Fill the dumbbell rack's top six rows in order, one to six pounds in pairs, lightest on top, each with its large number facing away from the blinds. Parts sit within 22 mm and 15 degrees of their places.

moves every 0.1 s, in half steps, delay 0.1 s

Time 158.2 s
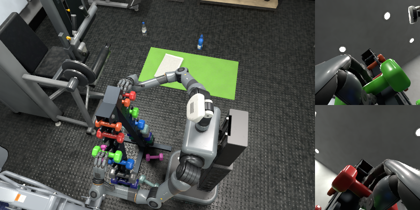C559 R442782439476499403498400502020t516526624i525562624m506563624r486563621e538801486 L419809342523499597499600501022t515477624i525439623m506438623r486437620e490830291

R468462548487512475500 L496506469494494533500
R456464529487514473500 L496518480493492535500
R451466518486512471500 L498520486493492535500
R451466518485512469500 L500520485493492535500
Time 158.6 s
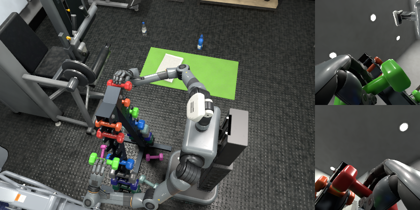C559 R433775450467495406480403512020t516526624i525562624m506562624r486563621e538798487 L417813336517509598476597495022t515477624i525439623m506438623r486437620e485825290

R452466520485514469500 L502520484492492538500
R455466521486514471500 L503516486492492538500
R456466520485512469500 L501514487494492537500
R456468518487512469500 L499514487493494535500
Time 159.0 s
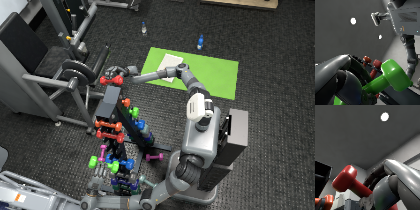C559 R421769455458493410460412525020t516526624i525562624m506563624r486563621e537796488 L416819333507518598451587488022t516477624i525439624m506438623r486437620e482821288

R459472517485512469500t505531488 L499510487494496537500
R464476517485510469500 L500506489496496536500
R469480515485510469500 L500502489496496538500e494480481
R473482513485508469500 L501500491496498538500t502467489e494476474
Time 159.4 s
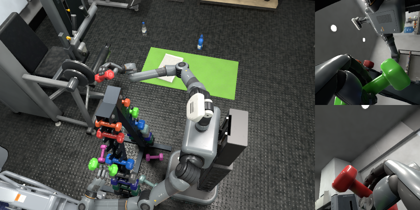C559 R411765459450495414443427538019t516526623i525562624m506563624r486563621e537793489 L414822331499522598431570483022t517477624i525439624m506437623r486437620e480817285

R479488511483508470500 L498496490496498538500e493476477
R480492510483506470500 L499496492496500536500e494478481
R483496511483506470500 L499494492496500538500t501468489i499513495e496480484
R484494513483506470500 L500494494498500538500e496484484
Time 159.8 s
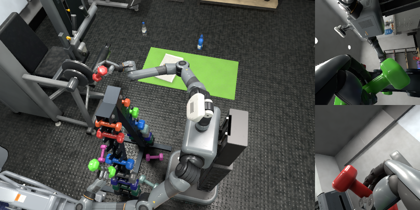C559 R405764462445496417430448549019t516527623i525562624m506563624r486563621e537790489 L413824330492524597414548481022t517476624i525438624m506437623r486437620e479813281

R486494512483506470500 L498490494498502538500
R487494510483506470500 L498486494498504538500
R487496510483506470500 L496480495498506538500
R489496509483504470500t506531489 L496480495498506538500e490474487
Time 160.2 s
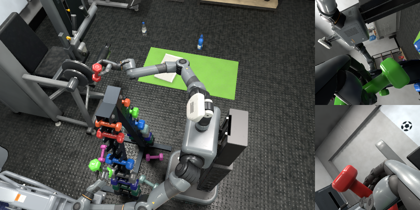C559 R400765465441499420423472557019t516527623i525563624m506563624r486564621e536786490 L411823329487522597404522482022t517475624i525437624m506436623r486436620e478809279

R492498508485504469500 L497478497498508538500t500470489i499516494e490472487
R496498506485504469500 L497474497500510537500e490472491
R503500501485504469500 L495472498499510535500e491474495
R507502497485504469500 L495472498498510536500e493476494
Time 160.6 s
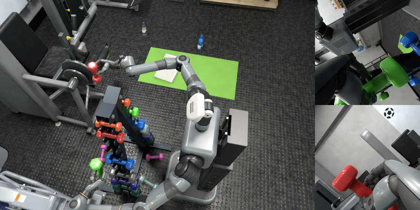C559 R397766466439503421421497561019t516527623i525563624m506564625r486564621e536775491 L409820328488519597401496489022t517474624i525436624m506435624r486436620e476804277

R513506495485502469500 L496472500498510538500t498471490m500507498e492476492
R518506492487502469500 L497472499499510535500
R522506491486502467500 L497472499498512536500
R522508486486500467500 L499472503498514536500
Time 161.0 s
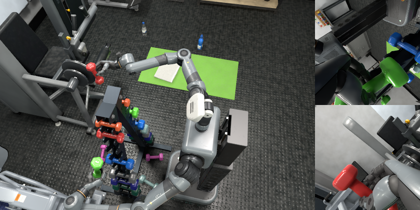C559 R399770465439509421425523561019t517528623i525564624m506564625r486564621e538765491 L407816328491518598405470497022t516474623i525435624m506435624r486435621e474799276

R522508486487500469500i499485495m500490496r500496499 L500470504497514534500e495468489
R522510486487500469500 L502470504497514534500e496470486
R523508488487500469500 L503470501497516534500t499473490i499519493m500509496r501505499e498474490
R525506487487500469500 L503472503497516534500e497478493
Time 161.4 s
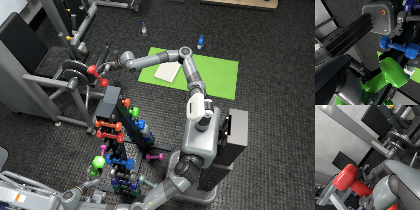C559 R402774462442515420433547558019t517529623i525565625m506565625r486565621e539762491 L407811330498519598416447508022t516473623i525435624m506434624r486434621e473793274

R529506486487500469500 L503472503497516534500e499478492
R532506484487500469500 L505474507494516533500e501480491
R538504482488500466500 L507474506494516533500e502484490
R544500482492498466500 L509476507496516532500t499474491r501507498e505484487
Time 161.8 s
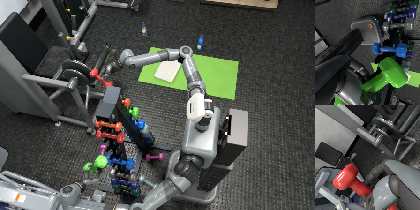C559 R408777459446521419448568552019t518530623i525566625m506565625r486565621e539760491 L406807331505523597433429520022t516473623i525435624m506434624r486433621e473789272

R552500480492496466500t504527490i499482494r500495498 L512478508497518534500
R556500479492496466500 L516482508497518534500
R558498478494496466500 L519486509496518532500
R561498479494496466500 L522490510498518531500
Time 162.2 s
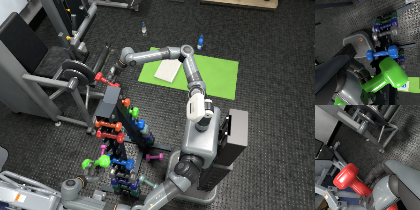C559 R418779455454530416467582547019t518530623i525566625m506565625r486564621e540757490 L409805333512528595455416530022t515472623i525434624m506433624r486433621e475787269

R561496479494496466500 L524492512498518531500
R560498477494494466500 L525492513496516532500
R562498476494494466500 L525492513499518533500
R561500479494494466500 L525492513498518531500
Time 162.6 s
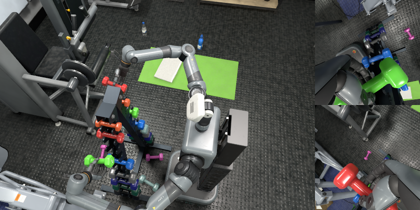C559 R429780450464536414485589543019t518530623i525566625m506565625r486564621e541756490 L412805335517533593477410536022t515472623i525434624m506433624r486433621e478786265

R557500481496496469500 L524492512497516529500
R551498481497496471500e501488497 L522492510498514527500
R540496488497496477500 L518492506498512520500
R529496492498496486500 L515492505499508513500
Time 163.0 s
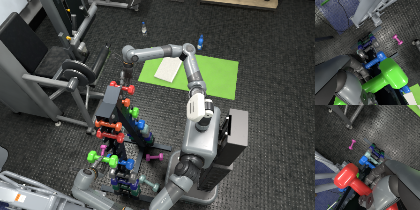C559 R441781446477540412507591540019t519530623i525566625m506565625r486564621e541753490 L417806339521539590504408539022t514472623i525434624m506433624r486432622e483785261

R517498495499498492500t502526490m500488495r500496499 L509494501500504506500t501475492m500511496
hold
L504490498
hold
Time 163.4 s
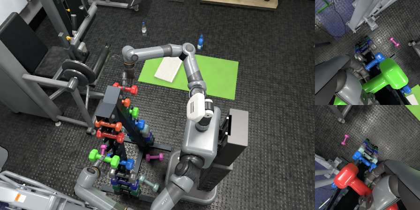C559 R444781445480541411512591539019t519530623i525567625m506565625r486564621e541753490 L418806339522541589509409540022t514472623i525434624m506433624r486432622e483785260

hold
Rt501526490
R507494501 L506490498
R509492501 L507488497501500502500
hold
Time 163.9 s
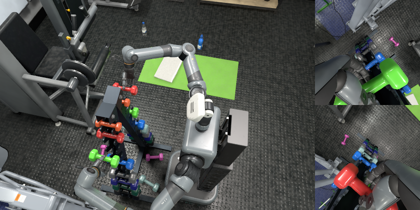C559 R444781445480541411512591539019t518530623i525566625m506565625r486564621e541753490 L418806339522541589509409539022t514472623i525434624m506433624r486432622e483785260

R508492499 L507490497
hold
hold
Rt500525490 Lt504476492r500496500
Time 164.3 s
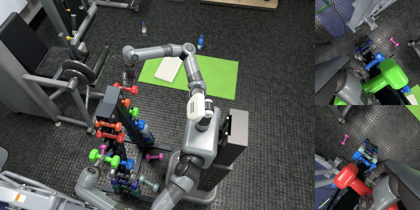C559 R444781445480541411512591539019t518530623i525566625m506565625r486564621e541753490 L419805339521541589510409539022t514472623i525434624m506433624r486432622e484785259

Lr499489501
Lr499488502
Lm500513495r499488501
Lt504478493r499487500
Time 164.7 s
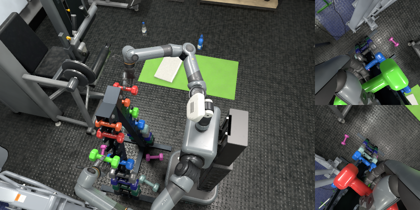C559 R444781445480541411512591539019t517530623i525566625m506566625r486565621e541753490 L419805339521541589510409539022t514471623i525434625m506431625r485421623e484785259

Lr499487500
Lr499487499
Lr499487498
Lr499487498
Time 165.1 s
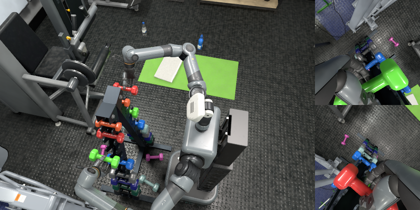C559 R444781445480541411512591539019t517530623i525566625m506566625r486565621e541753490 L418805339521541589510409539022t514471623i525434625m506431625r483407623e484785259

Lr499487497
Lr499487496
hold
Rt502525491r499508500
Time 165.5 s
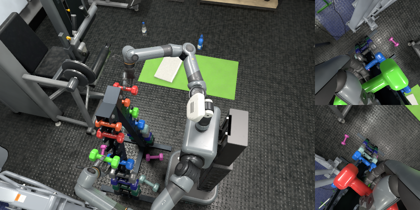C559 R444781445480541411512591539019t517530623i525566625m506566625r486565621e541753490 L418805339521541589510409539022t514471623i525434625m506431625r482388619e484785259

Rr499510501
Rm500487494r499512502
Rt504524491m500485494r499512501
Rr499513501
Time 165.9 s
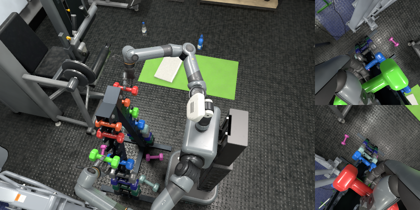C559 R444781445480541411512591539019t516531623i525566625m506567625r485576623e541753490 L419805339521541589510409539022t514471623i525434625m506431625r481386618e484785259

Rr499513500
Ri498481493r499513499
Rr499513499
Rr499513498
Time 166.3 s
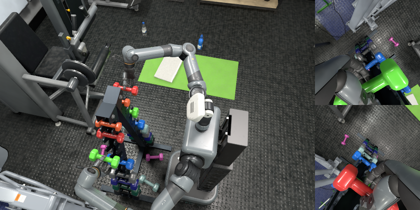C559 R444781445480541411512591539019t516531623i525566625m506567625r484591623e541753490 L418805339521541589510409539022t514471623i525434625m506431625r481386618e484785259

Rt505523491r499513497
Rr499513497
hold
hold
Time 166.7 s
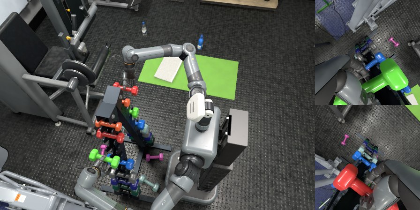C559 R444781445480541411512591539019t517531623i525567625m506567625r482608620e541753490 L419805339521541589510409539022t514471623i525434625m506431625r481386618e484785259

R502498478 L512498519498498496500
R498504453499498503500 L520506542497496493500
R494506438 L524510557498496490500
R493506436501498502500 L523510560499496492500
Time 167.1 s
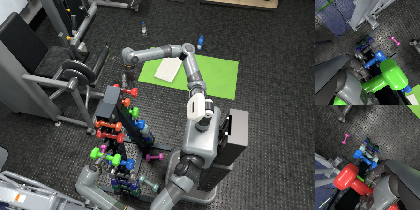C559 R443783438480540411511591539019t517531622i525567625m506567625r482612619e538754489 L421807345521541589505409541022t514471623i525434625m506431625r481385618e481787262

R494504440501498502500 L521506556498496494500
R496504448 L520502548499498498500
R495506457 L517504541
R495512463 L515510535
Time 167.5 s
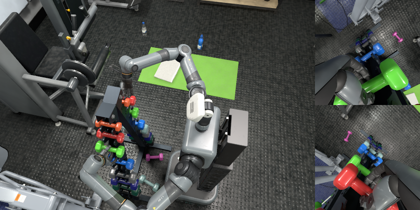C559 R441785426481541411510591539019t517531622i525567625m506567625r482612619e533755488 L424810357521541589501409542022t514471623i525434625m506431625r481386618e478789267

R497518473 L511514526
R501520476r499512494 L508516518r499488494
R502520484r499512494 L506518510r499488493
R503518492r499512493 L506516504r499489493
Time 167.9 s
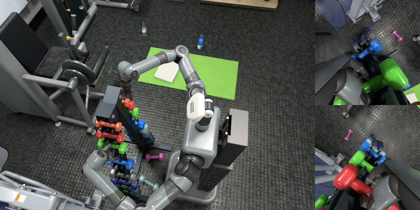C559 R439790420481541411510591540019t517531622i525567625m506567625r481621615e530757488 L425815363521541589501409542022t514471623i525434625m506431625r480377614e477792269

R506510500r499511492 L506508500r499489492
Rr499511492 Lr499490492
Rr499510491
hold
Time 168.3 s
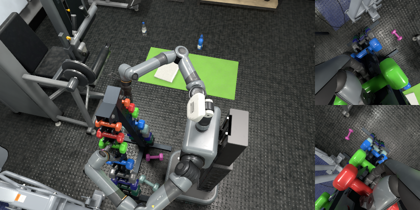C559 R439792420481540411509591539019t517531623i525566625m506567625r479635606e530758488 L426817363521541589501409542022t514471623i525434625m506432625r479364605e477792269

Lt503500499i500501499m500494500r500497497
Lt508522500i501492500m500492500
Lt509525499m500493499
L502504499t506523499i501492500m500492500
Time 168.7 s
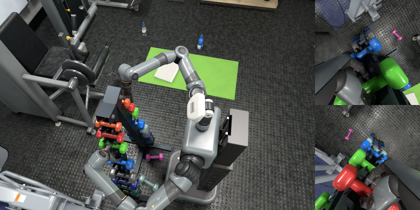C559 R439792420481541411509591539019t517530623i525566625m506566625r479640601e530758488 L426817363521541589501409541037t519482624i526429624m506426625r479360600e477792268

Lt498507499i501490500m500492500r500498499
Lt495496500i501491500r500498498
Lt495493501m500497500r500497498
Lt497495501i500498500
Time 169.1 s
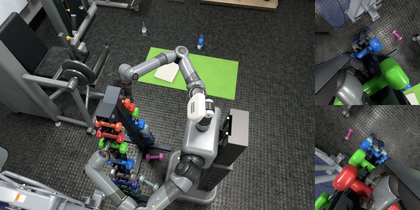C559 R440792420481541411509591539019t517530623i525566625m506566625r479640601e530758488 L426818363521541589501409542059t520494623i527419625m506418624r478358599e477792269

Lr500499499
hold
Lt500499500r500500499
Lr500500499
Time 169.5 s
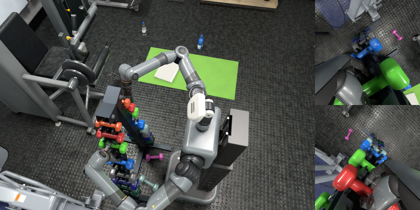C559 R440792420481541411509591539019t517530623i525566625m506566625r479640601e530758488 L426818363521541589501409542056t517490624i527417625m506418624r478356598e477792269

hold
hold
hold
L498500501
L496500502
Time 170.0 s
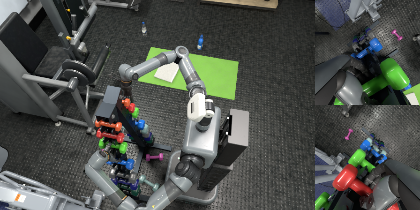C559 R440792420481541411509591539019t517530623i525566625m506566625r479640601e531758488 L426818363521541589501409542055t517489624i527417625m506418624r478356597e477792269

L498500501
hold
hold
Rt502492500i501508500m500508500r500503498
Rt504479500i501507500m500507500
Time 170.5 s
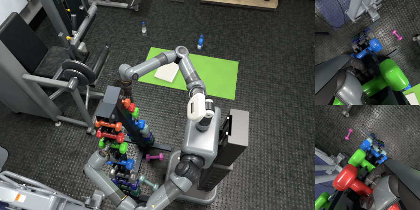C559 R440792420481541411509591539019t517530623i525566625m506566625r479640601e530758488 L425818363521541589501409542055t517489624i527417625m506418624r478356597e477793269

Rt506476500m500507499r500502498
R502502499t501482500i501508500m500508500r500501499
Rt497496500i501509500m500508500
Rt496504501r500501499
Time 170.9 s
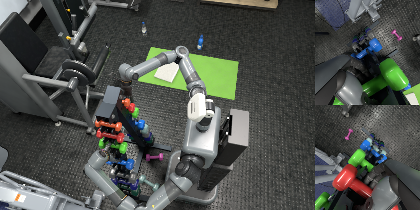C559 R440792420481540411509591539054t520507623i526578625m506578625r478644598e531758488 L425818363521541589501409542055t517489624i527417625m506418624r478356597e477793269

Rt497505501r500501498
Ri500501500
R500500500r500500499
hold
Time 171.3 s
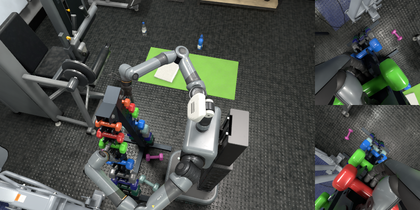C559 R440792420481541411510591539052t517512624i527581625m506581625r478644596e530758488 L425818363521541589501409542055t517489624i527417625m506418624r478356597e477793269

hold
Rr500500501
R500500500
R496502502
hold
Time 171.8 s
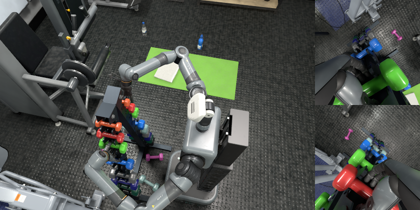C559 R439792420481541411510591539052t517512624i527581625m506581625r478645597e530758488 L425818363521541589501409542055t517489624i527417625m506418624r478356597e477793269

Rr500500499
hold
Rr500500499
hold
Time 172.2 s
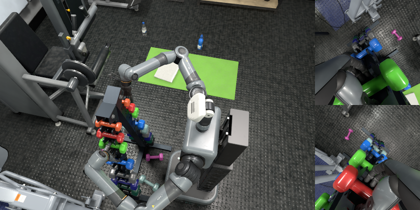C559 R439793420481541411510591539052t517512624i527581625m506581625r478644597e530758488 L425818363521541589501409542055t517489624i527417625m506418624r478356597e477793269

R502496510 L497496488
R505490528 L493488473
R509486548 L489484453
R514484564e534488508 L485482437
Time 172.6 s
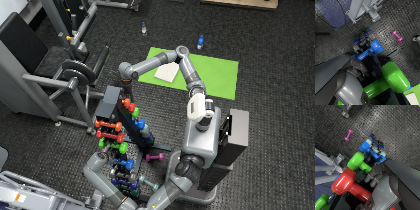C559 R440791425481541411510591539052t517512624i527581625m506581625r478644596e533757489 L424816357521541589501409542055t517489624i527417625m506418624r478356597e479791266

R517486573e535486507 L483484429
R518488570 L483486429
R515492561 L485492439
R510494546 L488494455
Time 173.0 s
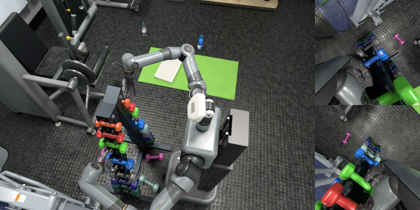C559 R444788440481540411510591539052t517512624i527581625m506581625r478644596e540755490 L421813343521541589501409542055t517489624i527417625m506418624r478356597e483788261

R505496528 L493496473
R502498510 L498498490
hold
hold
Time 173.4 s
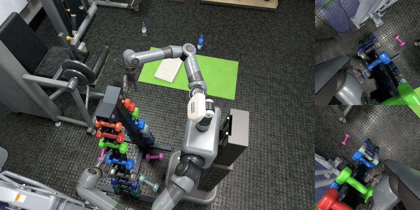C559 R444788444481541411510591539052t517512624i527581625m506581625r478644596e541755490 L420813339521541589501409542055t517489624i527417625m506418624r478356597e484787260

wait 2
R500496500 L500496500
R500484500e500484500 L500484500e500488500
R500470500e502466499 L500470500e500472500
R502456499e502458499 L500458500e500462500
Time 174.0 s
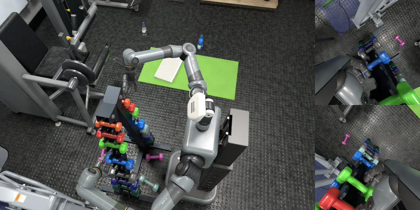C559 R444786444481541411510591539052t517512624i527581625m506581625r478644596e541754490 L419810339521541589501409542055t517489624i527417625m506418624r478356597e484786260

R502450499e500460500 L502450499e498458501
R501454502e500460500 L502452499e500458500
R500460500e500460500 L500458500e500460500
R500462500e500462500 L500464500e500462500
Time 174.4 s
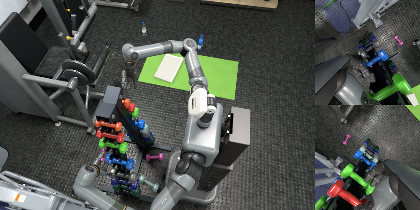C559 R444776444481541411510591539052t517512624i527581625m506581625r478644596e541745490 L420800339521541589501409542055t517489624i527417625m506418624r478356597e483777260

R500460500e500462500 L500462500e500460500
R500462500e500462500 L500462500e500462500
R500462500e500462500 L500462500e500462500
R500462500e500462500 L500462500e500462500
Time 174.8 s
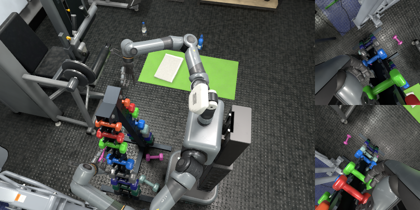C559 R444767444481541411510591539052t517512624i527581625m506581625r478644596e541736490 L420792339521541589501409542055t517489624i527417625m506418624r478356597e483769260

R500462500e500462500 L500462500e500462500
R502464499e500462500 L500464500e500462500
R502472499e503464501 L500472500e502466499
R500486500e501474502 L500484500e502476499
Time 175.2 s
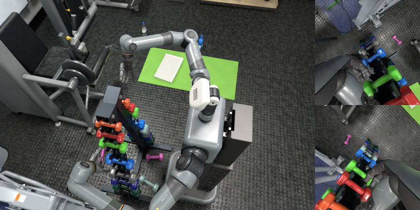C559 R444759444481541411510591539052t517512624i527581625m506581625r478644596e541728490 L419784339521541589501409542055t517489624i527417625m506418624r478356597e483761260

hold
hold
R500498500
hold
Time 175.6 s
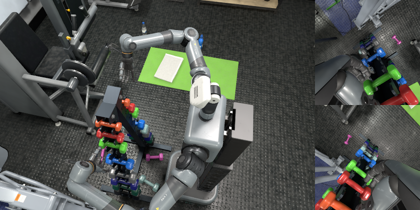C559 R444758444481541411510591539052t517512624i527581625m506581625r478644596e541725490 L419783339521541589501409542055t517489624i527417625m506418624r478356597e484758260

Ri500499500m500498500r501492508 Lt500498500i500501500m500501500r501508508
R493498503500500506500t500504500i500495500m500495500r504456525 L504492500502496495500t500494500i500505500m500505500r504544524
R479498507502500514500m500495500r505453523 L509482501504492490500r505547522
R465496510504500520500i500495500 L513472499506488482500t500494500i500505500m500505500
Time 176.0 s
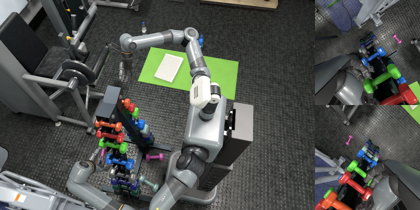C559 R442758444479540411505592540045t517515624i526577625m506577625r482608619e541725490 L420781339520539590497409540047t517485624i526421625m506421624r482392619e484757260

R453496513504502526500t500503500r502484502 L515462500508486477500t500498500i500501500m500501500r502517502
R447496513505502533500i500499500r501488500 L518458501508482473500t500491499i500505500m500502500r501513501
R443496515506502536500r501488500 L520456500509480470500t499499500i500502500r500503501
R443494515506504536500i500498500m500499500r501487500 L520454500509480470500t500494499i500504500m500503500r500505500
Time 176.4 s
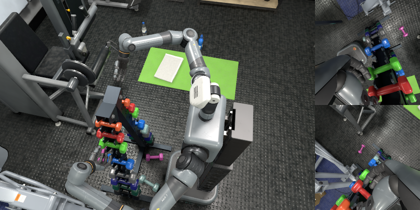C559 R431757447470538413485589543041t517517624i526575625m506575625r484588621e540727490 L424772340514530594474409533037t517478623i526425625m506424624r484411621e485757259

R443496515506504536500t500499500i500500501 L520454500509482470500t500503500i500499500m500501500r501511500
R443496515506502536500t500501500i500499500r500498500 L520456502509482470500i500499500r501514500
R442496518506502536500i500501500r500495500 L520456502509480470500i500499500
R444494517506502536500m500501500 L518458501509480470500
